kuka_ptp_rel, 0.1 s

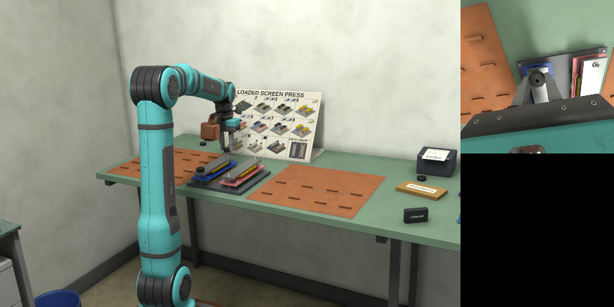R joints 6 4 105 0 72 -170, 677 -71 94, 0 0 -100, -27 -96 0, 30. Base. Camera -1101 -532 683, 92 23 -32, 22 -97 -7

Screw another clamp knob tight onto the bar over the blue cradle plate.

PTP_REL {A1 -0.06, A2 0.11, A3 0.22, A4 0.00, A5 -0.33, A6 0.06}
GRIP(24.6)
